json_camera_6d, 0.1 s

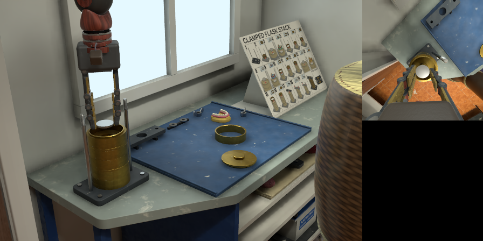R -183 -8 1020, 1 92 38, 99 -8 15, 40. Base. Camera 568, -3 -92 -38
{"arm": {"position": [-0.183, -0.008, 1.020], "rotation": [-0.165, -0.377, 0.911, 0.986, -0.077, 0.147], "gripper": 0.040}, "base": [0.000, 0.000, 0.000]}

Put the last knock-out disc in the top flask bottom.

{"arm": {"position": [-0.182, -0.010, 1.021], "rotation": [-0.164, -0.378, 0.911, 0.986, -0.077, 0.146], "gripper": 0.001}, "base": [0.000, 0.000, 0.000]}
